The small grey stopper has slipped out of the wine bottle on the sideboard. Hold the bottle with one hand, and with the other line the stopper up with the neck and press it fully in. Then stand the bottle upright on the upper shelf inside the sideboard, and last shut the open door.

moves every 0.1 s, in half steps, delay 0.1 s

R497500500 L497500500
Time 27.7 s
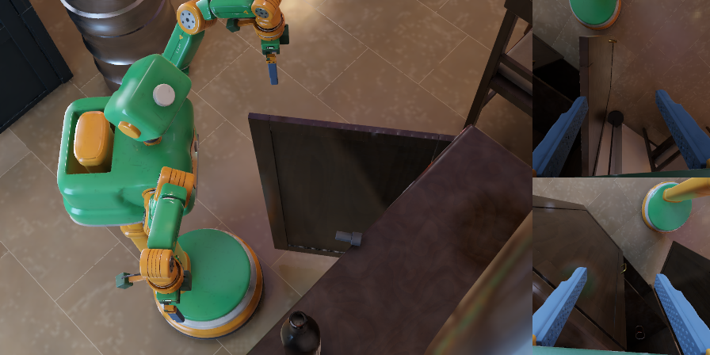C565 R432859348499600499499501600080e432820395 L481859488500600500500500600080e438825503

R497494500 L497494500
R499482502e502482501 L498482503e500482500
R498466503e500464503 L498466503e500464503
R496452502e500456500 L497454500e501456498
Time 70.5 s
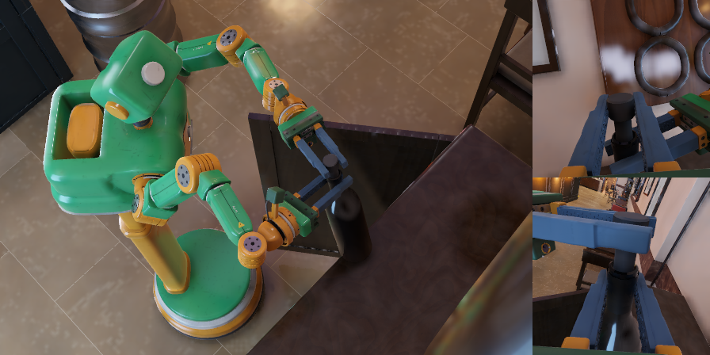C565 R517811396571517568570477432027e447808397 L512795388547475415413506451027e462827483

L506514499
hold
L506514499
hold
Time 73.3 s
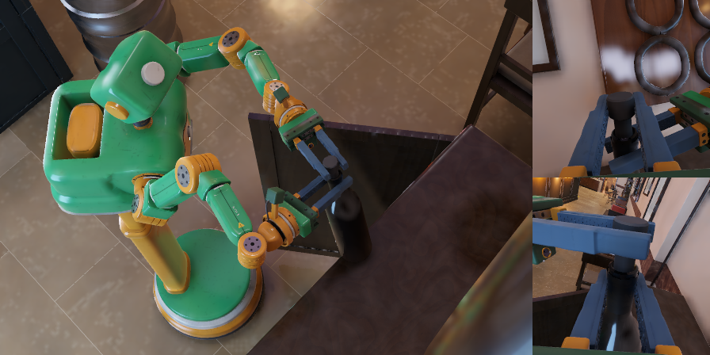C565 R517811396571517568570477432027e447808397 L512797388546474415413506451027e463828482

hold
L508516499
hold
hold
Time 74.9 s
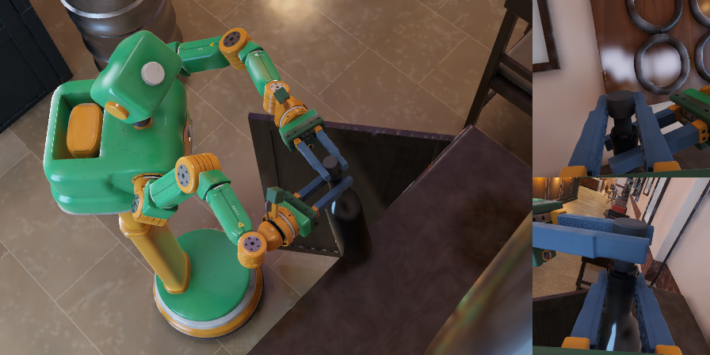C565 R517811396571517568570477432027e447808397 L512797388546475415413506451027e463829482

hold
hold
L503508502
L500502503504498501517
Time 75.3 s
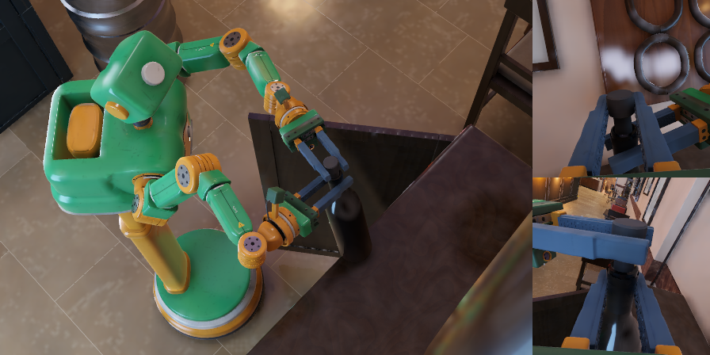C565 R517811396571517568570477432027e447808397 L512798388546475415413506451027e463829482

L498500503
hold
hold
L493498505500500500500
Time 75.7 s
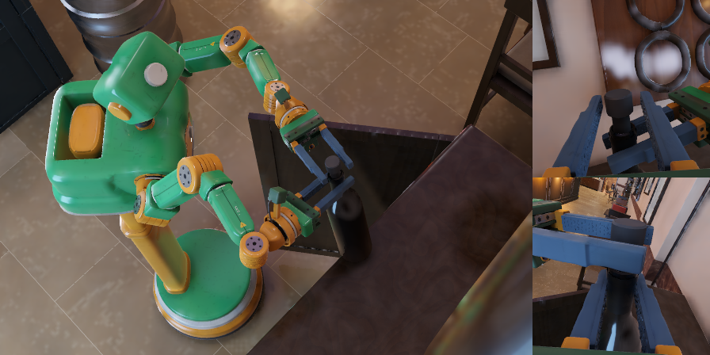C565 R518811396571518568570478432027e447808397 L513798388547476415413506450044e463828483

L492494507502500501500
L489488511505500504500
L485482516509500505500
L482478519511500506500
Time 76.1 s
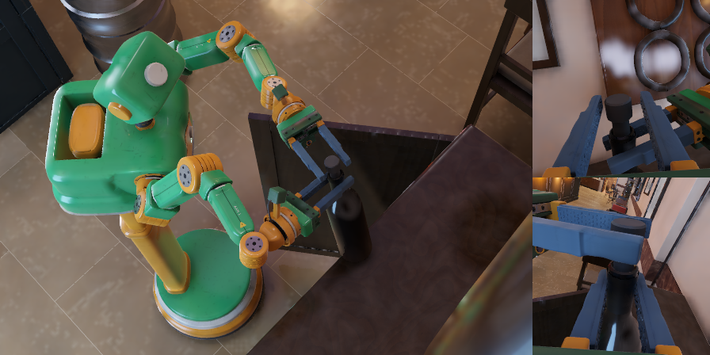C565 R518811396571517568570478432027e447808397 L511795389548481414413506451044e459821485

L484480520509500505500
L490484520506500505500
L495492513
hold
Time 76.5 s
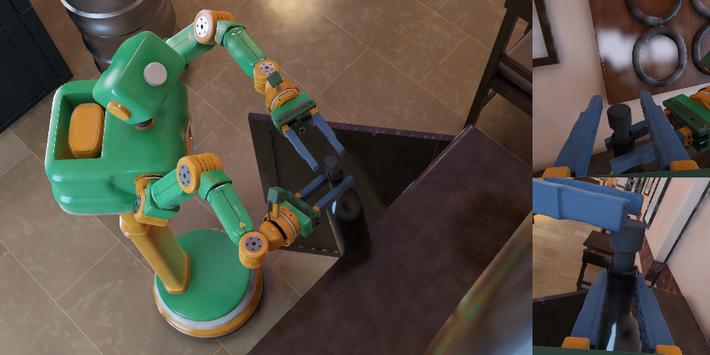C565 R518811396571517568570477432027e447808397 L509792392548486413413506451044e451812485

L499500504500498500500
L498500503500498500460
L498500503500500500460
L498500503500500500460
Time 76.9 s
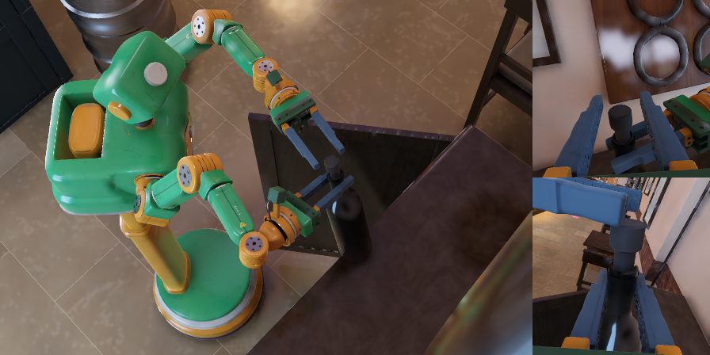C565 R518811396571517568570478432027e447808397 L510792392549487414414506450032e449810485

L498500503500500500479
hold
hold
hold
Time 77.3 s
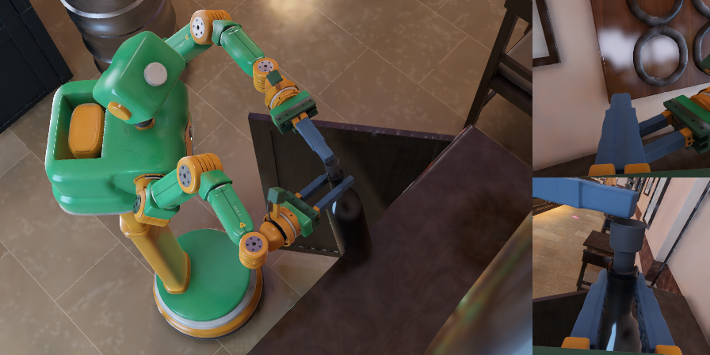C565 R518811396571517568570478432027e447808397 L510792392549487414413506450000e449810485

hold
L498504503
L500506503
L500506503
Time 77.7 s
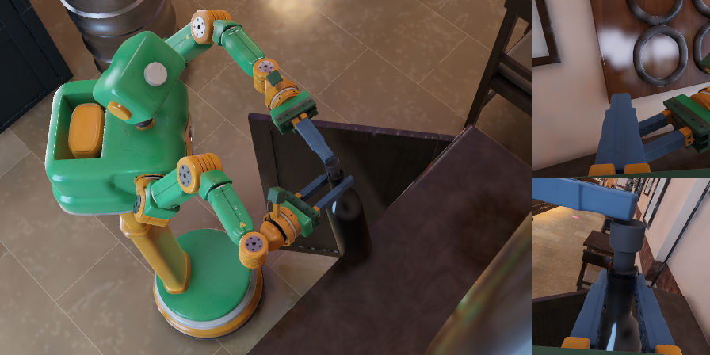C565 R518811396571517568570478432027e447808397 L510792392549487414413506450000e449810485

L500506503
L500506503
L500508500
hold
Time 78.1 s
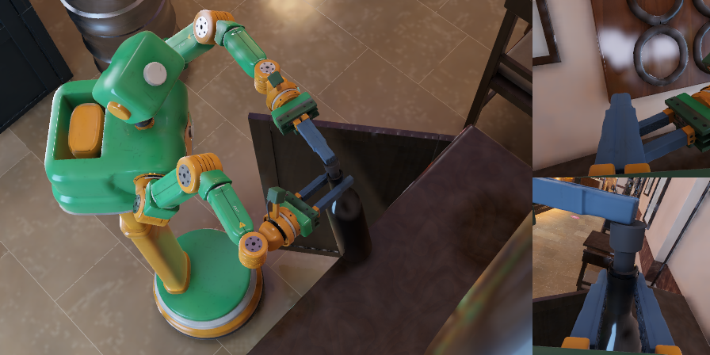C565 R518811396571517568570477432027e447808397 L510793392549486414413506450000e451811485

L502510501
L504512501
L504514501
hold
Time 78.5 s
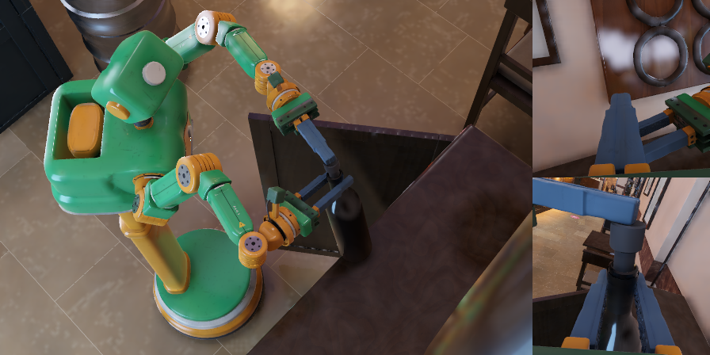C565 R518811396571517568570477432027e447808397 L510793392548485414413506450000e452813485

L504516498
hold
hold
hold
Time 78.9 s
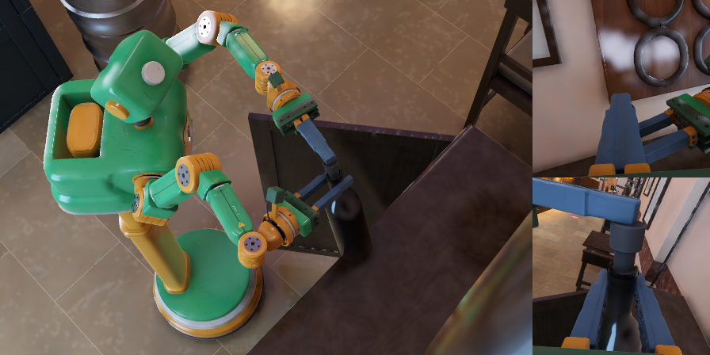C565 R517811396571517568570477432027e447808397 L510793392548485414413506450000e453813485

hold
hold
hold
hold
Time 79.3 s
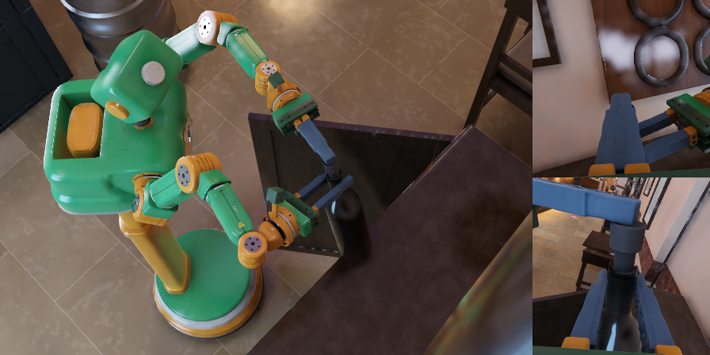C565 R517811396571517568570477432027e447808397 L510793392548485414413506450000e453814485

L504516498
hold
L502518497
hold
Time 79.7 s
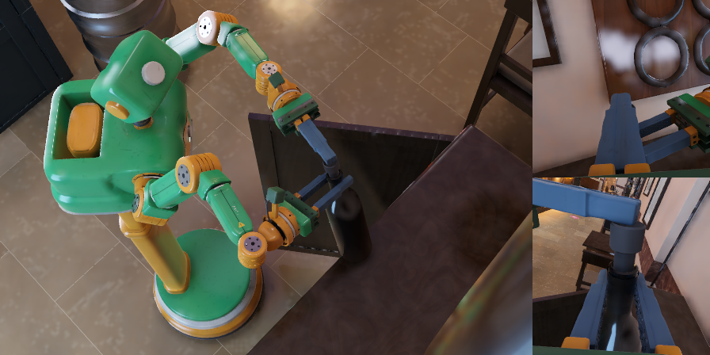C565 R517811396571517568570477432027e447808397 L511793392548485414414506450000e453814485

hold
hold
hold
hold
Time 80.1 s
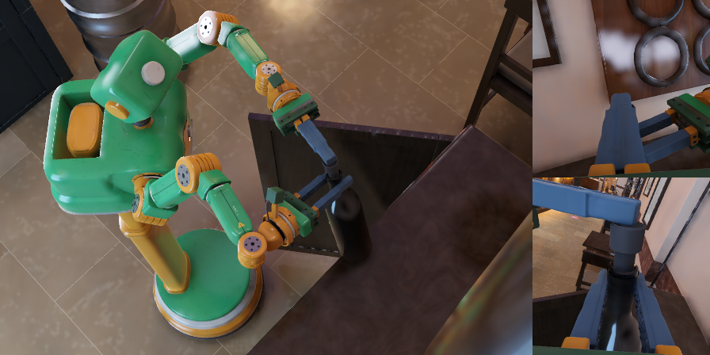C565 R517811396571517568570477432027e447808397 L510793392548484414414506450000e453814485

L502518497
hold
hold
hold
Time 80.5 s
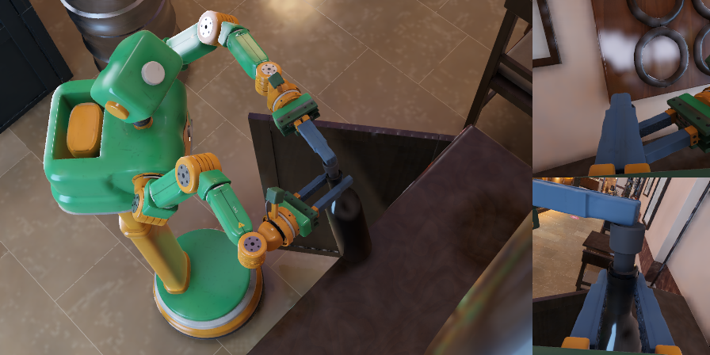C565 R517811396571517568570477432027e447808397 L510793392548484414414506450000e454814485

L504520498
hold
hold
L504522495
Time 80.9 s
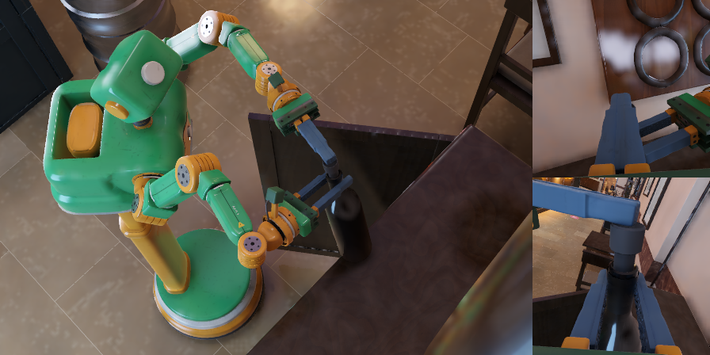C565 R517811396571517568570477432027e447808397 L510793392548484414413506450000e454814486

hold
hold
L507522495
L507524495
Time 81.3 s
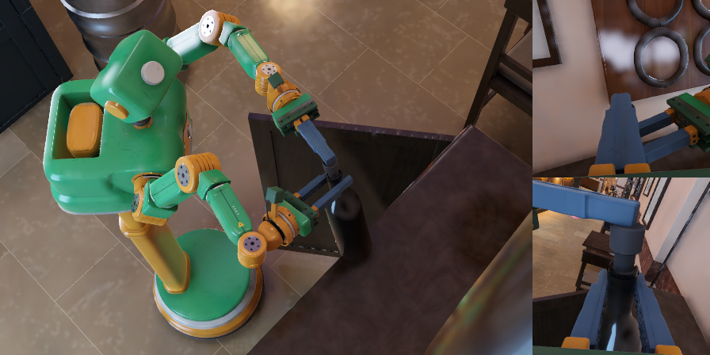C565 R517811396571517568570477432027e447808397 L510793392548484414413506450000e454815486

hold
hold
hold
hold
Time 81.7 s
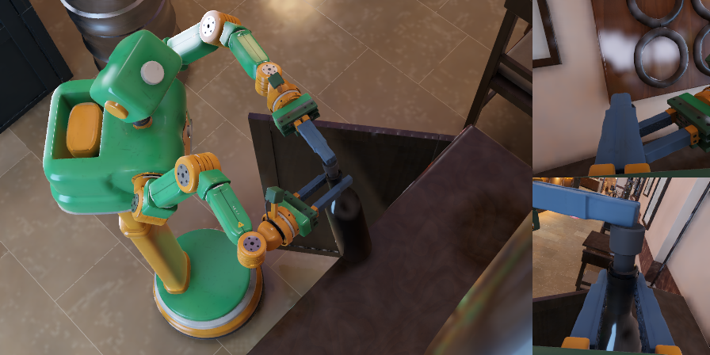C565 R517811396571517568570477432027e447808397 L510793392548484414413506450000e455815486

hold
L507524495
hold
hold
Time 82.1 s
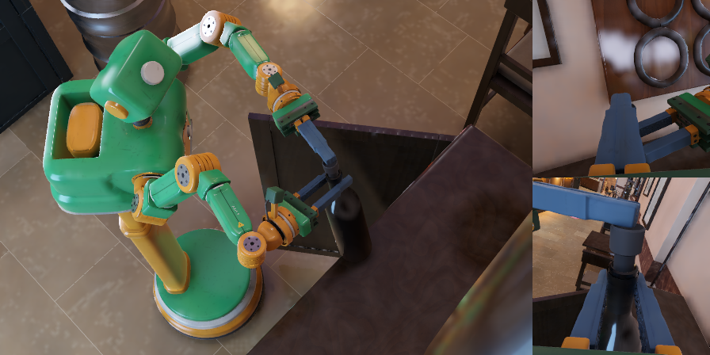C565 R517811396571517568570477432027e447808397 L510794392548484414413506450000e455816486

hold
L505524494
hold
hold
